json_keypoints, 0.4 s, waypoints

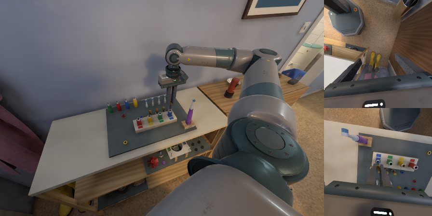R 448 -451 149, 0 0 -100, 40 92 0, 13. L 470 479 257, 0 0 -100, 0 100 0, 128. Base. Head -44 44. Camera 112 -57 601, 51 -50 -70, -70 -72 0
{"right": {"points": [447.8, -451.1, 269.3, 441.6, -466.0, 149.3, 454.7, -435.9, 149.4]}, "left": {"points": [470.6, 479.2, 376.6, 470.3, 553.1, 256.5, 470.4, 405.1, 256.6]}, "base": [0.0, 0.0, 0.000], "head": [-0.770, 0.769]}

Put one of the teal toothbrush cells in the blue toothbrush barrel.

{"right": {"points": [446.6, -450.3, 264.0, 443.0, -459.1, 143.9, 451.0, -440.8, 144.0]}, "left": {"points": [470.6, 479.1, 376.9, 470.4, 553.0, 256.8, 470.5, 405.0, 257.0]}, "base": [0.0, -0.1, 0.000]}
